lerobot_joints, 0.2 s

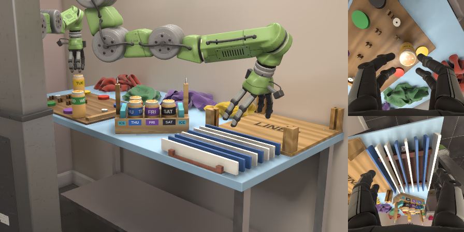R joints 70 16 66 17 129 153 -112, 290 -607 157, 11 33 -94, -95 31 0, 126, tips 18 -74 147, 18 74 147, -18 74 147, -18 -74 147. L joints 27 37 42 19 139 121 -35, 601 458 154, 0 0 -100, 83 55 0, 47, tips 18 31 147, 18 -31 147, -18 -31 147, -18 31 146. Torso joints 765. Base. Camera -930 -1179 532, 79 55 -27, 57 -82 0
{"right_j1.pos": 69.8, "right_j2.pos": 15.7, "right_j3.pos": 66.2, "right_j4.pos": 17.2, "right_j5.pos": 129.5, "right_j6.pos": 152.9, "right_j7.pos": -112.0, "right_grip.pos": 100, "right_thumb_x.pos": 18.4, "right_thumb_y.pos": -73.9, "right_thumb_z.pos": 146.7, "right_index_x.pos": 18.4, "right_index_y.pos": 73.7, "right_index_z.pos": 146.7, "right_middle_x.pos": -18.4, "right_middle_y.pos": 73.7, "right_middle_z.pos": 146.7, "right_ring_x.pos": -18.4, "right_ring_y.pos": -73.7, "right_ring_z.pos": 146.7, "left_j1.pos": 26.8, "left_j2.pos": 37.2, "left_j3.pos": 42.0, "left_j4.pos": 18.5, "left_j5.pos": 138.9, "left_j6.pos": 120.6, "left_j7.pos": -34.6, "left_grip.pos": 37, "left_thumb_x.pos": 18.1, "left_thumb_y.pos": 31.4, "left_thumb_z.pos": 147.0, "left_index_x.pos": 18.4, "left_index_y.pos": -31.4, "left_index_z.pos": 146.6, "left_middle_x.pos": -18.4, "left_middle_y.pos": -31.4, "left_middle_z.pos": 146.7, "left_ring_x.pos": -18.4, "left_ring_y.pos": 31.4, "left_ring_z.pos": 146.4, "t1.pos": 764.6, "forward.pos": 0.0, "left.pos": 0.0, "turn_left.pos": 0.0}

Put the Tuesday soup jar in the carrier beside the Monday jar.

{"right_j1.pos": 69.8, "right_j2.pos": 15.7, "right_j3.pos": 66.2, "right_j4.pos": 17.2, "right_j5.pos": 129.5, "right_j6.pos": 153.0, "right_j7.pos": -112.0, "right_grip.pos": 100, "right_thumb_x.pos": 18.4, "right_thumb_y.pos": -73.8, "right_thumb_z.pos": 146.7, "right_index_x.pos": 18.4, "right_index_y.pos": 73.6, "right_index_z.pos": 146.7, "right_middle_x.pos": -18.4, "right_middle_y.pos": 73.6, "right_middle_z.pos": 146.7, "right_ring_x.pos": -18.4, "right_ring_y.pos": -73.6, "right_ring_z.pos": 146.7, "left_j1.pos": 26.7, "left_j2.pos": 37.6, "left_j3.pos": 40.4, "left_j4.pos": 18.9, "left_j5.pos": 139.6, "left_j6.pos": 119.3, "left_j7.pos": -33.8, "left_grip.pos": 37, "left_thumb_x.pos": 18.1, "left_thumb_y.pos": 31.5, "left_thumb_z.pos": 147.0, "left_index_x.pos": 18.4, "left_index_y.pos": -31.5, "left_index_z.pos": 146.6, "left_middle_x.pos": -18.4, "left_middle_y.pos": -31.7, "left_middle_z.pos": 146.7, "left_ring_x.pos": -18.4, "left_ring_y.pos": 31.4, "left_ring_z.pos": 146.4, "t1.pos": 764.6, "forward.pos": -0.1, "left.pos": -0.1, "turn_left.pos": 0.0}
